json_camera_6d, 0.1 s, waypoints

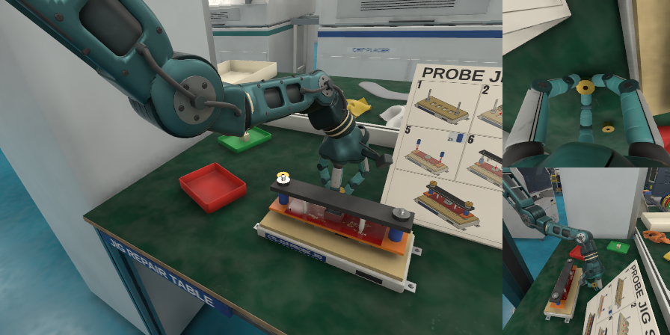R 196 52 626, 8 84 54, -99 11 -2, 22, tips 0 -20 152, 17 10 151, -17 10 152. Base. Camera 408, -8 -84 -53
{"arm": {"position": [0.196, 0.052, 0.626], "rotation": [0.074, 0.534, -0.842, -0.994, 0.105, -0.021], "gripper": 0.022, "thumb": [0.000, -0.020, 0.152], "index": [0.017, 0.010, 0.151], "middle": [-0.017, 0.010, 0.152]}, "base": [0.000, 0.000, 0.000]}

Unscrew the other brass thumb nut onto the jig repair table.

{"arm": {"position": [0.195, 0.052, 0.626], "rotation": [0.074, 0.534, -0.842, -0.994, 0.105, -0.021], "gripper": 0.027, "thumb": [0.000, -0.023, 0.152], "index": [0.019, 0.011, 0.151], "middle": [-0.019, 0.011, 0.152]}, "base": [0.000, 0.000, 0.000]}
